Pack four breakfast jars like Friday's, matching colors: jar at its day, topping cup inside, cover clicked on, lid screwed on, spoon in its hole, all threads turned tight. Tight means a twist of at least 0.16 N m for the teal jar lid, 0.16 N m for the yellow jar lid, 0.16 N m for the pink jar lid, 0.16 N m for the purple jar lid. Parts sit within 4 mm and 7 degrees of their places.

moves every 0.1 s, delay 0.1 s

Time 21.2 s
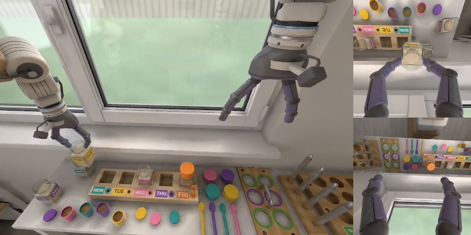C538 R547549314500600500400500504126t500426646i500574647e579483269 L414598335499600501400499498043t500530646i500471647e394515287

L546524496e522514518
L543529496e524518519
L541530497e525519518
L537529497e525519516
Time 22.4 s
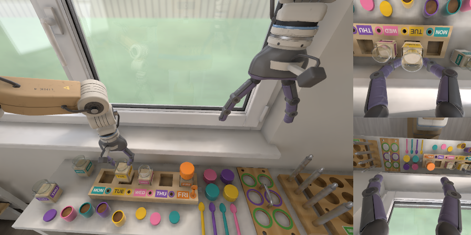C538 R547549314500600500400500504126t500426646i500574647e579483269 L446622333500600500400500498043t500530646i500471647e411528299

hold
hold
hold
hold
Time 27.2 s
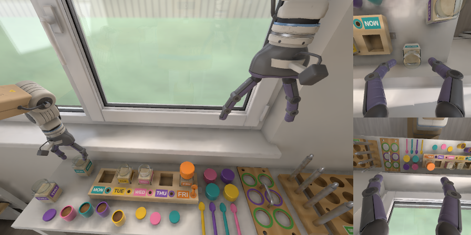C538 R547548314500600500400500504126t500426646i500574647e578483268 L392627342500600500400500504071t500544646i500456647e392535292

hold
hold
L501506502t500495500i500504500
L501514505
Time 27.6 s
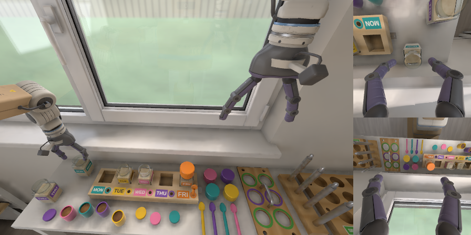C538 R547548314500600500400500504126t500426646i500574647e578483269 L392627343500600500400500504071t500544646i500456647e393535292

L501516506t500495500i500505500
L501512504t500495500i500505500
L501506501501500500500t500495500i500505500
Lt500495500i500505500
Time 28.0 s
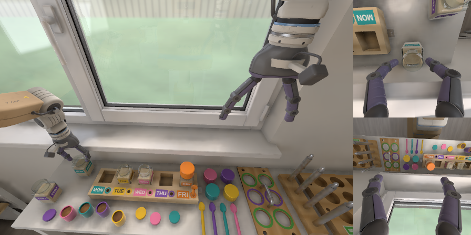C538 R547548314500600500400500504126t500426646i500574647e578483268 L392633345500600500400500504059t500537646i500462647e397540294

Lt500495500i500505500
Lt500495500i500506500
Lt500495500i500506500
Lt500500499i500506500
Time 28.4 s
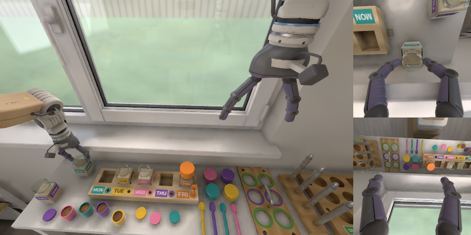C538 R547548314500600500400500504126t500426646i500574647e578483268 L392633345500600500400500504047t500532646i500468647e397540294

Lt500497499i500504499
Lt500491498i500511497
Lt500485497i500517495
L502497498t500484496i500519494
L504489497t500484496i500520494
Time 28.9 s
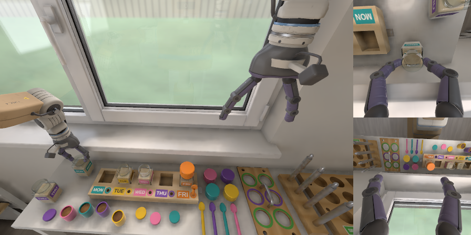C538 R547548314500600500400500504126t500426646i500574647e578483268 L392634345500600500400500504044t500531646i500470647e396540294

L509479495
L520471490
L532469485
L540472480
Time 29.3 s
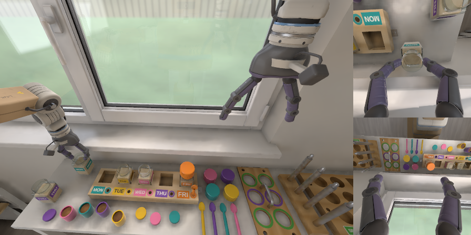C538 R547548314500600500400500504126t500426646i500574647e579483268 L396627344500600501400500504043t500530646i500470647e394536292

L543479477
L545484476
L543486478499501499500e507489503
L535488482e510485504
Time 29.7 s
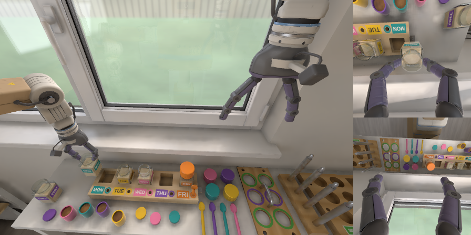C538 R547548314500600500400500504126t500426646i500574647e578483268 L412619336499600501400499504043t500530646i500470647e391530290

L527491488
L516500498
L508507508
L502511508
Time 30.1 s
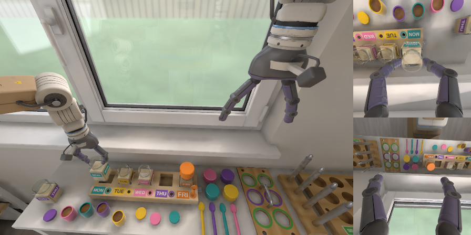C538 R547549314500600500400500504126t500426646i500574647e578483269 L423617332500600500400500505043t500530646i500470647e394527292

L501511503
hold
L501500498
hold
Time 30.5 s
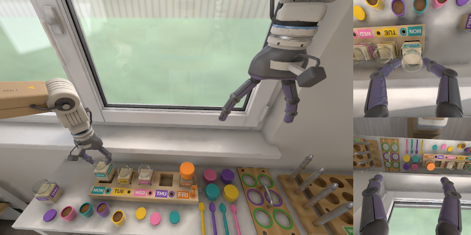C538 R547549314500600500400500504126t500426646i500574647e579483269 L424622334500600500400500505043t500530646i500470647e396530293

hold
hold
hold
hold
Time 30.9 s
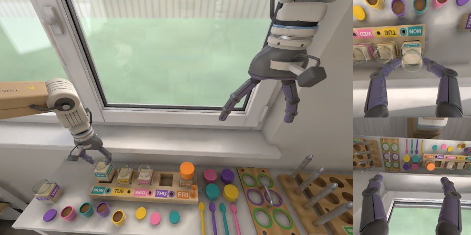C538 R547549314500600500400500504126t500426646i500574647e579483269 L424622334500600500400500505043t500530646i500470647e396530293

hold
L500497499
hold
hold
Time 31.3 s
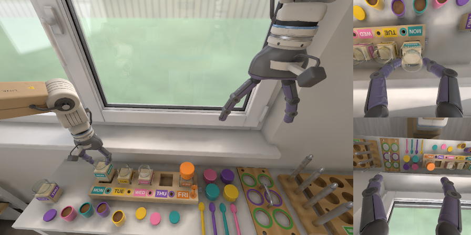C538 R547549314500600500400500504126t500426646i500574647e579483269 L424622334500600500400500505043t500530646i500470647e396530293

hold
L501502498501500501500
L501505497501499501500
L501508497
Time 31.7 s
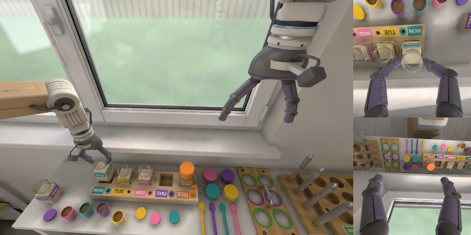C538 R547549314500600500400500504126t500426646i500574647e579483269 L424623334500600500400500505043t500530646i500470647e396531293

L501509498
L501512498
L501513499
L501512499
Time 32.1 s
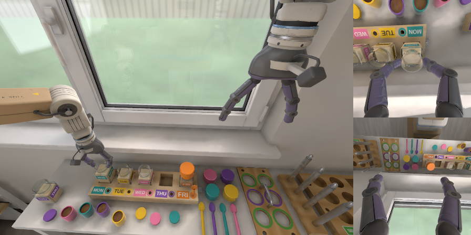C538 R547549314500600500400500504126t500426646i500574647e579483269 L424628334500600501400500504043t500530646i500470647e396533294

L501508499
L501503498
L501500498
hold
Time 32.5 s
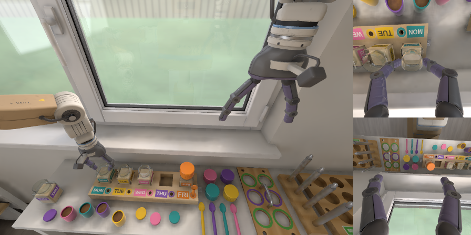C538 R547549314500600500400500504126t500426646i500574647e579483269 L424632334500600501400500504043t500530646i500470647e397536294

hold
Lt500492499i500511498
L500496499t500499500i500501500
L499487498t500502500i500498500
L495478496t500504500i500496500
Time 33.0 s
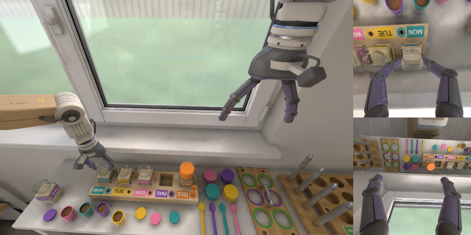C538 R547549314500600500400500504126t500426646i500574647e579483269 L424632334500600501400500504045t500531647i500470647e397536294

L482473492t500510499i500490499
L467474487500502500500t500512500i500487500
L455482482500505500500i500491500e470489476
L450493480500508500500e470494474
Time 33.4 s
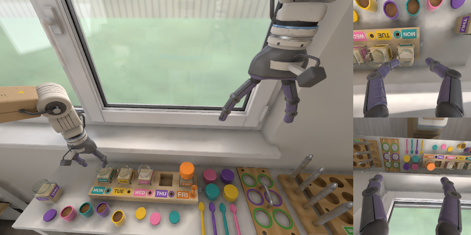C538 R547549314500600500400500504126t500426646i500574647e578483269 L416623331500600501400500505063t500540646i500461647e390531289

L449502480499510500500
L448506480499512500500
L449507480500512501500
L449507480500512501500
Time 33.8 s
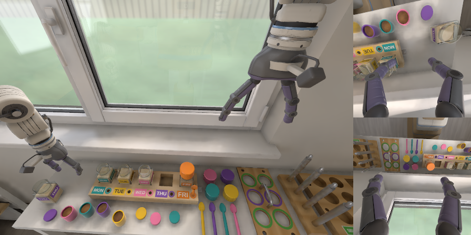C538 R547549315500600500400500504126t500426646i500574647e579483269 L396623324501600501402501518071t500544646i500457647e377531278

L453507481500511501500
L456506483500510501500
L467504487500508501500
L479502491500505501500
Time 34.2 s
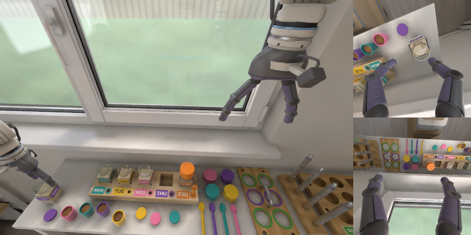C538 R547549315500600500400500504126t500426646i500574647e579483269 L376627316501600501406500534071t500544646i500457647e370534267

L491500495
hold
hold
hold
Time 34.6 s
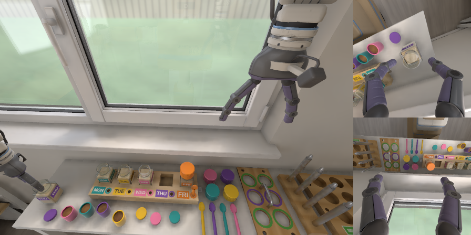C538 R547549315500600500400500504126t500426646i500574647e579483269 L370628314500600501407500538071t500544646i500457647e368535265

hold
L503506502t500495500i500505500
L504513504e507509512
L505516505499500500500t500495500i500505500e505512513
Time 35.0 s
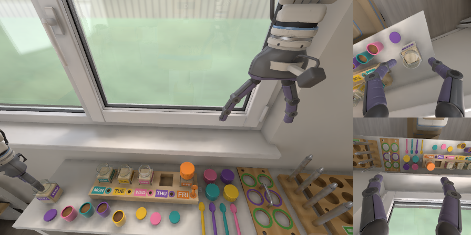C538 R547549315500600500400500504126t500426646i500574647e579483269 L370629315500600501407500538069t500543646i500457647e369535266

L504512503t500495500i500505500e505511510
L503506501t500495500i500505500
L501501499t500495500i500505500
Lt500495500i500505500
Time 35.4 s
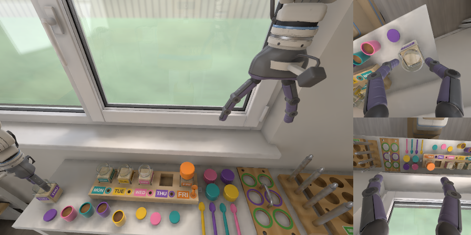C538 R547549315500600500400500504126t500426646i500574647e579483269 L372634316500600499407500538056t500536646i500464647e370539269

Lt500494500i500505500
Lt500494500i500506500
Lt500499500i500506500
Lt500495498i500508498
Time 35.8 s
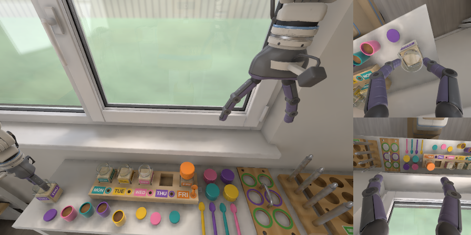C538 R547549315500600500400500504126t500426646i500574647e579483269 L371634316500600500407500538046t500531647i500469647e370539269

Lt500490497i500515496
Lt500485496i500521494
L502496499i500520494
L507488500t500485496i500520494
L514478501
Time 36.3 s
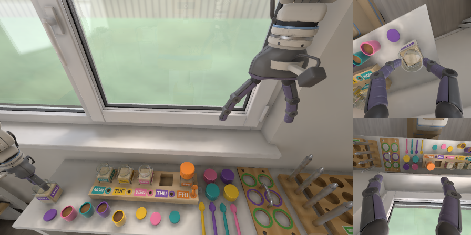C538 R547549315500600500400500504126t500426646i500574647e579483269 L372634316500600500407500538043t500530646i500470647e370539269

L528469502
L539462503e507482508
L545461504e511481513
L547461505e514477515
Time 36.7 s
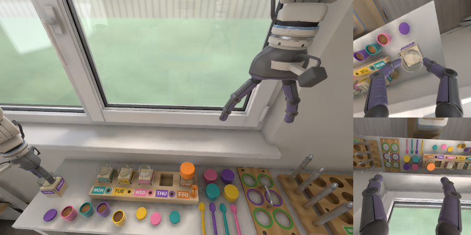C538 R547549315500600500400500504126t500426646i500574647e579483269 L383622318499600500407499538043t500530646i500470647e371534269

L547462504e518474517
L546462504e521470517
L549465504500501500500e526468518
L551470505e529473520
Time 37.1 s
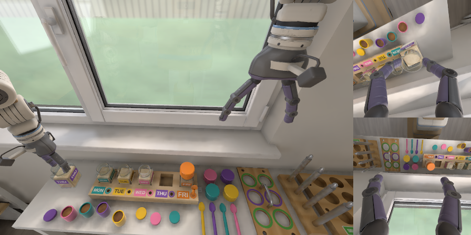C538 R547549315500600500400500504126t500426646i500574647e579483269 L402607320499600500407499538043t500530646i500470647e377524275

L553476505e532478521
L556481505499501499500e536480522
L557488505499502499500e539484522
L558492506500502499500e541490523
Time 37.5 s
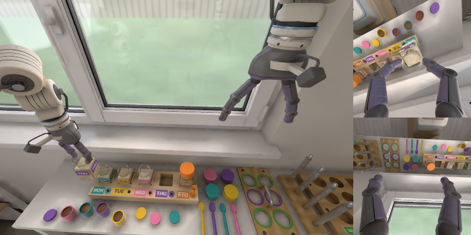C538 R547549314500600500400500504126t500426646i500574647e579483269 L424599323499600500408499539043t500530646i500470647e389513283

L559495506500502499500e543496523
L558495506500502499500e544498520
L558496505500502499500e547499518
L559495505501502499500
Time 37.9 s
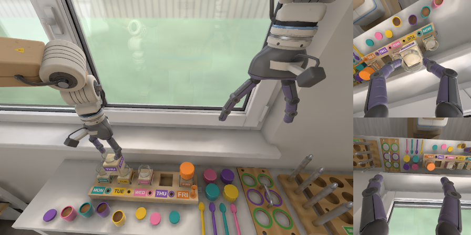C538 R547549314500600500400500504126t500426646i500574647e578483269 L447597326499600499409500542043t500530646i500470647e406510292

L557496505501502500500
L558498505500502500500
L554505505
L551513505501501499500
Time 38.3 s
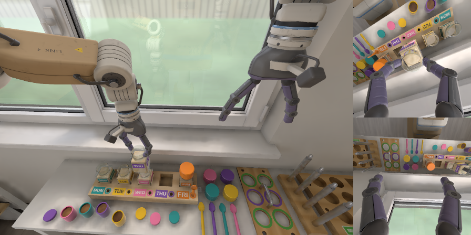C538 R547549314500600500400500504126t500426646i500574647e578483269 L471597329499600499410500544043t500530646i500470647e427511297

L541526504501501499500
L530536503
L521541502
L515542501
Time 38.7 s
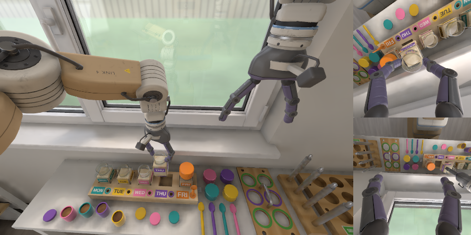C538 R546549314500600500400500504126t500426646i500574647e578483269 L486610331499600499411500545043t500530646i500470647e444519299

L507533500
L502522499
L499508499
hold
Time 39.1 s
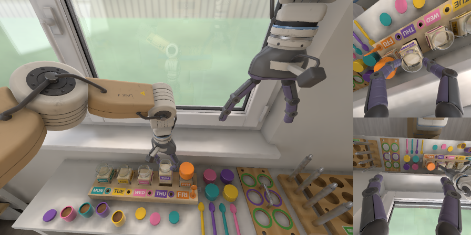C538 R546549314500600500400500504126t500426646i500574647e578483269 L490622331500600499411500545043t500530646i500470647e450530301

hold
L499498499
hold
hold
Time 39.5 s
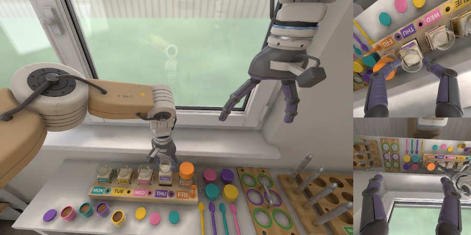C538 R546549314500600500400500504126t500426646i500574647e578483269 L490623332500600500411500545043t500530646i500470647e450530301

hold
hold
hold
L498498498
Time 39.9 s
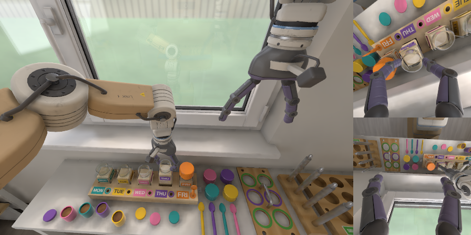C538 R546549314500600500400500504126t500426646i500574647e578483269 L490623332500600500411500545043t500530646i500470647e450530301

hold
hold
hold
L498501498502500500500
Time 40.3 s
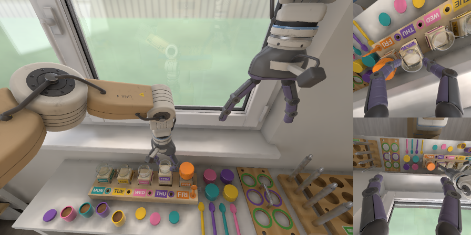C538 R546549314500600500400500504126t500426646i500574647e578483269 L489623332500600500411500545043t500530646i500470647e450530301

L497505497503500500500
L498508497
L498509498
L499511498
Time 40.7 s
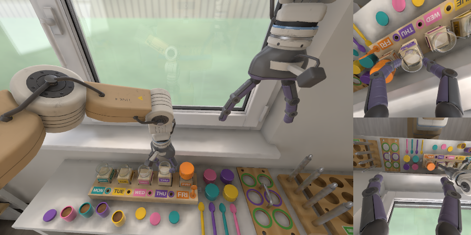C538 R547549314500600500400500504126t500426646i500574647e578483269 L489626331500600502411499545043t500530646i500470647e448531301

L499513498
L499512499
L499510499
hold
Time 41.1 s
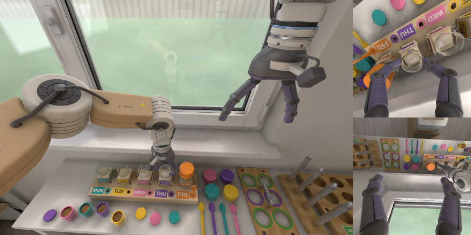C538 R546549314500600500400500504126t500426646i500574647e578483269 L489631331500600502411499545043t500530646i500470647e449535302

hold
hold
Lt500489498i500516496
L499496498t500496499i500506499
L498487497t500501500i500499500
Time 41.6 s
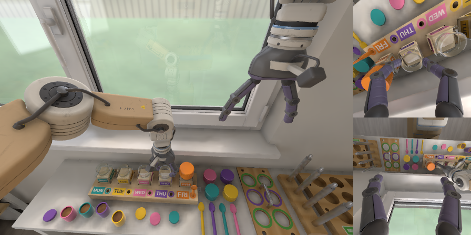C538 R546549314500600500400500504126t500426646i500574647e578483269 L489632331500600502411499545044t500530646i500470647e449536302

L494478494t500503500i500497500
L482472484500498499500t500505500i500495500
L469475473500495500500t500508500i500492500
L459488465499489500500i500494500e452488502
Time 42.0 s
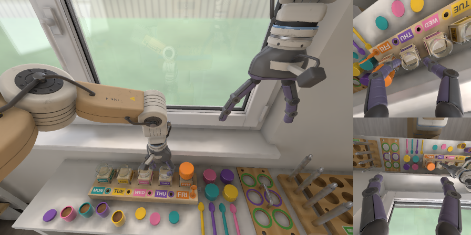C538 R546549314500600500400500504126t500426646i500574647e578483269 L484624327500600503410499543052t500534646i500466647e443531302

L456503462498483500500e454498500
L456512461498479500500
L457517462498479500500
L459521464498482500500
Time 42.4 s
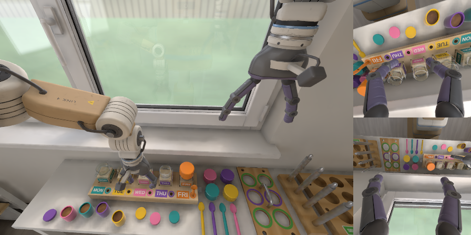C538 R547549314500600500400500504126t500426646i500574647e578483269 L467625312500600502402500521061t500539646i500461647e424529302

L462524466498487500500
L466527469499493500500
L470528473499497500500
L479524481
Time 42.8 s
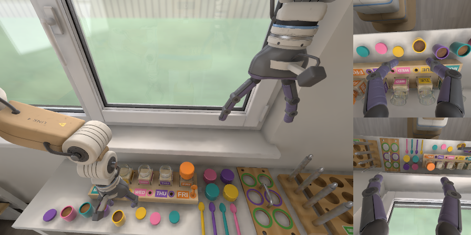C538 R547549314500600500400500504126t500426646i500574647e578483269 L452636299500600501400500505061t500539646i500461647e409536300

L489516489
L497507495
L499502498
hold
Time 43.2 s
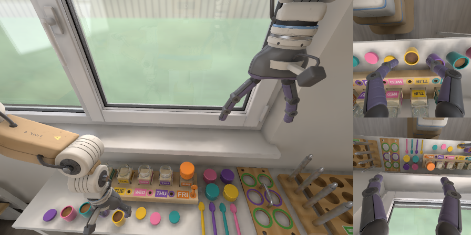C538 R547549315500600500400500504126t500426646i500574647e578483269 L448642295500600500400500504061t500539646i500461647e404543298

hold
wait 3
L502498500
hold
L502499499
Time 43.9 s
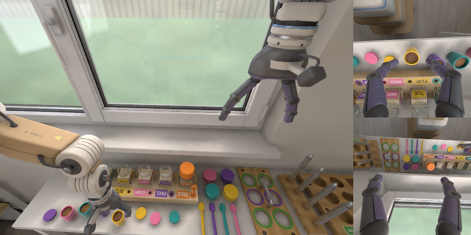C538 R547549315500600500400500504126t500426646i500574647e578483269 L448642296500600500400500504061t500539646i500461647e404543298

L501499499
hold
L500499499t500495500i500505500
L500505499
L501511499t500495500i500505500
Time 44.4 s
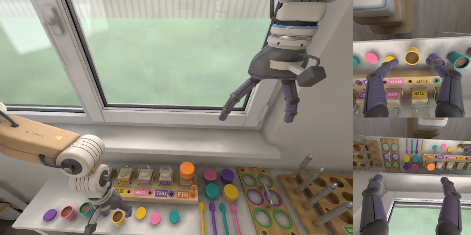C538 R547549315500600500400500504126t500426646i500574647e578483269 L448642296500600500400500504059t500538646i500462647e404543298

L501513500t500495500i500505500
L501510500t500495500i500505500
L500505499t500495500i500506500
Lt500495500i500506500
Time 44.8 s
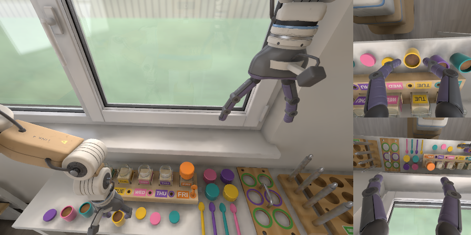C538 R547549315500600500400500504126t500426646i500574647e578483269 L448647296500600500400500504046t500531646i500468647e405547299

Lt500495500i500506500
Lt500495500i500506500
Lt500497499i500505499
Lt500497499i500506498
hold
